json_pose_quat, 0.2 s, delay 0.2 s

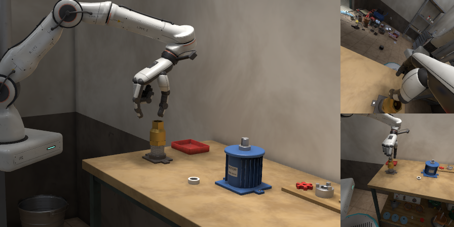R 524 241 192, 2 -3 -100, -64 -77 1, 33, tips 21 29 177, 22 104 178, 9 62 105, -14 57 94, -30 55 85. Base. Camera 1475 -1476 585, -44 87 -20, 89 46 2
{"arm": {"position": [0.524, 0.241, 0.192], "rotation": [0.010, 0.941, -0.337, 0.015], "gripper": 0.033, "thumb": [0.021, 0.029, 0.177], "index": [0.022, 0.104, 0.178], "middle": [0.009, 0.062, 0.105], "ring": [-0.014, 0.057, 0.094], "little": [-0.030, 0.055, 0.085]}, "base": [0.000, 0.000, 0.000]}

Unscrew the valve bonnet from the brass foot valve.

{"arm": {"position": [0.524, 0.310, 0.187], "rotation": [0.000, 0.871, -0.492, 0.006], "thumb": [0.021, 0.028, 0.176], "index": [0.021, 0.104, 0.178], "ring": [-0.014, 0.058, 0.094]}}
